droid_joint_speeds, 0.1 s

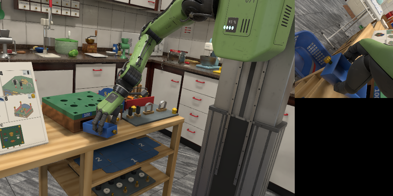R joints -51 61 120 -33 46, 273 -368 850, 2 -19 -98, 98 19 -1, 52, tips 15 14 125, 24 81 125, 6 81 125, -10 43 56. Torso joints 795. Base. Camera 777 290 1225, -71 -65 -28, -69 71 12

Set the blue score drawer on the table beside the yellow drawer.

[0.02, 0.06, -0.09, 0.08, 0.06, 0.61, 0.000, 0.000, 0.000, 0.000, 0.000, 0.000, 0.000, 0.000, 0.000, 0.000, 0.000, 0.000, 0.000, 0.000, 0.000, 0.00]
